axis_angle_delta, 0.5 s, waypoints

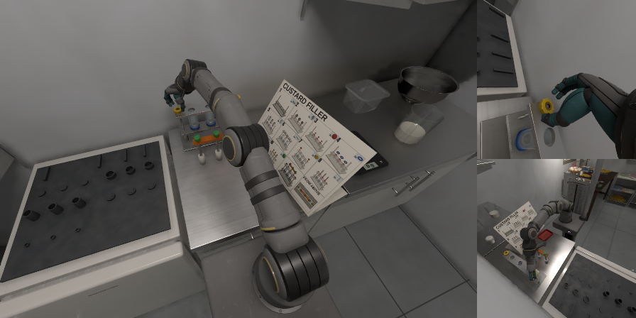R 708 142 196, 13 2 -99, 78 62 11, 41, tips 12 12 104, 20 66 105, 5 66 105. Base. Head -19 52. Camera 12 134 690, 59 -21 -78, -33 -94 0

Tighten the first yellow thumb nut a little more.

position: 0.1 0.1 -1.2; rotation: 0.60 -0.06 -0.80 0.1; gripper: 3.1; thumb: 0.1 0.6 0.0; index: 0.0 -0.4 0.0; middle: 0.0 -0.5 0.0
base: 0.0 0.0 0.0
